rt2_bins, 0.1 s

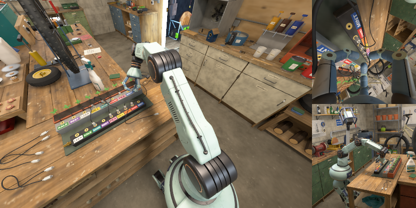R 525 -2 1027, -39 53 -75, -46 59 66, 26, tips 0 -21 132, 18 10 132, -18 10 132. Base. Camera 34 165 1511, 50 -37 -78, -60 -80 0

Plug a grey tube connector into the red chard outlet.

0 125 127 141 112 120 135 210 128 128 128 128 128 128 128 128 128 128 128 128
